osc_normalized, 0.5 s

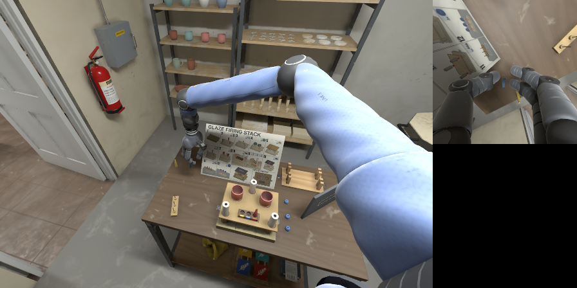R 849 -90 139, -3 -1 -100, -42 91 1, 20, tips 0 -22 177, 15 20 178, -15 21 178. Base. Camera 140 -26 907, 71 -18 -69, -25 -97 0

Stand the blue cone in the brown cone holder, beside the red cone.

[0.388, 0.187, -0.220, 0.005, -0.004, 0.022, 0.74, 0.000, 0.000, 0.000, 0.000, 0.000, 0.000, 0.000, 0.000, 0.000, 0.000, 0.000, 0.000]
